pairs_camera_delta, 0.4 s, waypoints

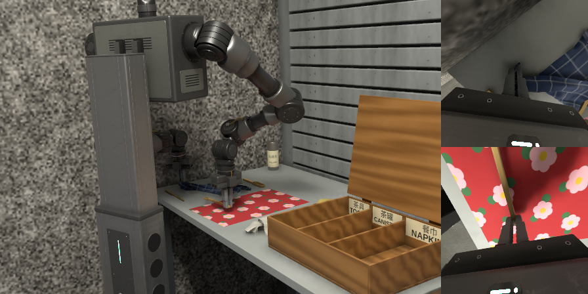R 27 213 1910, 6 98 21, 82 -16 55, 8. L -171 157 2260, 8 95 31, 96 1 -28, 3. Base. Camera 639, -6 -98 -21

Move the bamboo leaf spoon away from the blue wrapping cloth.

R: position x=+27 y=+15 z=-21 rotation rx=+0.2 ry=+4.9 rz=+1.0 grip=-8 | L: position x=+0 y=+0 z=+0 grip=+3 | base forward=+0 left=+0 turn_left=+0.0
